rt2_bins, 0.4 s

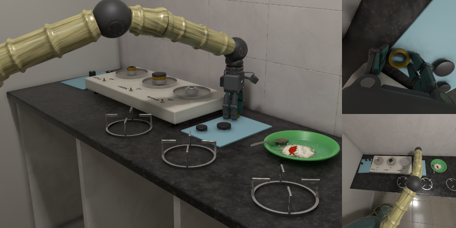R 891 -664 28, -1 1 -100, -96 -29 0, 61. Base. Camera -443 -1576 597, 69 64 -34, 67 -74 -2

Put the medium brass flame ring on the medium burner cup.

0 128 128 132 128 128 128 164 128 128 128
